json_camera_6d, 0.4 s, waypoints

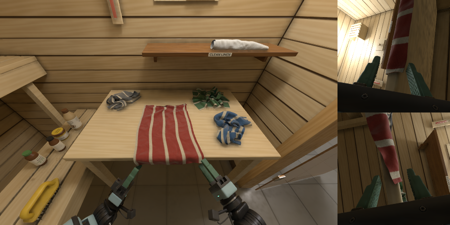R 143 216 465, -49 -63 60, -1 -68 -73, 50. L -135 240 477, 57 -81 14, 0 17 99, 51. Base. Head 0 42. Camera 1263, 0 -74 -67
{"right": {"position": [0.143, 0.216, 0.465], "rotation": [-0.869, 0.368, -0.330, -0.012, -0.683, -0.730], "gripper": 0.050}, "left": {"position": [-0.135, 0.240, 0.477], "rotation": [0.822, 0.561, -0.093, -0.004, 0.168, 0.986], "gripper": 0.051}, "base": [0.000, 0.000, 0.000], "head": [-0.002, 0.732]}

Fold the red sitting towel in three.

{"right": {"position": [0.140, 0.212, 0.468], "rotation": [-0.869, 0.369, -0.330, -0.013, -0.683, -0.730], "gripper": 0.050}, "left": {"position": [-0.131, 0.235, 0.478], "rotation": [0.822, 0.562, -0.092, -0.004, 0.168, 0.986], "gripper": 0.051}, "base": [0.000, 0.000, 0.000], "head": [-0.004, 0.732]}
